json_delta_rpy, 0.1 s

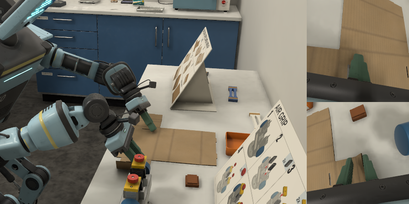R 747 -231 48, 56 20 -80, 17 -98 -12, 23. L 700 43 18, 63 -20 -75, 0 -97 25, 0. Base. Camera 1057 -1151 640, -26 88 -39, 95 30 2

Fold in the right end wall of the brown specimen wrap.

{"right": {"position": {"x": -0.6, "y": 2.1, "z": 0.2}, "rotation": {"roll": -1.7, "pitch": 0.0, "yaw": 0.3}, "grip": 0.09}}
